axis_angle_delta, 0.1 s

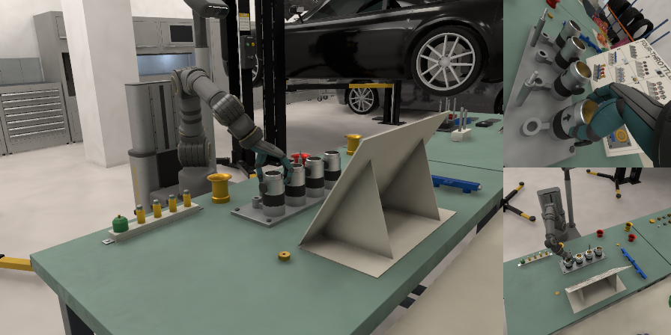R 488 -76 102, 1 -1 -100, 65 76 0, 46, tips 14 10 105, 18 68 105, 3 69 105. Base. Camera 1139 -804 419, -68 68 -28, 71 70 -4

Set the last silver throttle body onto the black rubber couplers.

position: 0.1 0.0 0.4; rotation: 0.24 0.97 -0.02 0.5; gripper: 3.1; thumb: 0.3 3.8 -1.2; index: -0.1 -2.4 -0.6; middle: 0.1 -1.5 -0.3
